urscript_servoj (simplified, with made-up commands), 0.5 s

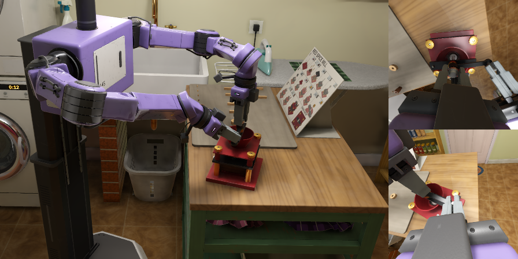R joints 103 42 64 115 -134 -39 83, 570 -27 194, 66 49 -57, 59 -81 -1, 7. L joints 85 21 102 77 -54 -123 86, 564 69 207, 0 -1 -100, -20 -98 1, 27. Torso joints 825. Base. Camera 822 -1182 851, -28 83 -48, 94 34 4
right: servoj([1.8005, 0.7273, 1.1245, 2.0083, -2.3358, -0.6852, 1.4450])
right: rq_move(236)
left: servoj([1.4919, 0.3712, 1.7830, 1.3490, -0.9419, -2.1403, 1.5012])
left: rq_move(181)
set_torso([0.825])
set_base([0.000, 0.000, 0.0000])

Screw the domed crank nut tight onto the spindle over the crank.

right: servoj([1.8035, 0.7276, 1.1198, 2.0063, -2.3321, -0.6884, 1.4390])
right: rq_move(242)
left: servoj([1.5024, 0.3904, 1.7611, 1.3982, -0.9284, -2.1301, 1.5291])
left: rq_move(182)
set_base([0.000, 0.000, -0.0003])
